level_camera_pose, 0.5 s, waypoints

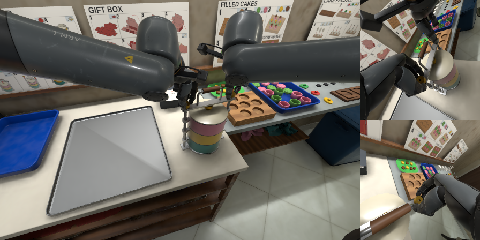R 172 285 438, 0 100 0, 56 0 83, 21, tips 17 27 124, 25 64 125, 6 65 124, -14 43 56. L 20 285 378, -1 100 1, -44 1 -90, 20, tips 17 -28 123, 25 -64 124, 6 -65 124, -14 -43 56. Base. Head -7 43. Camera 511, 0 69 73, 100 0 0
R543571359500600500556500583021t500500500i500500500m500500500r500500500 L505571344499600501456501410020t500500500i500500500m500500500r500500500 B500500500 E500500

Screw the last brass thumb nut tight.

R543572359500600500490500600031t499495500i500505500m500504500 L505571345499600500490500401028t500504500i500497500m500496500
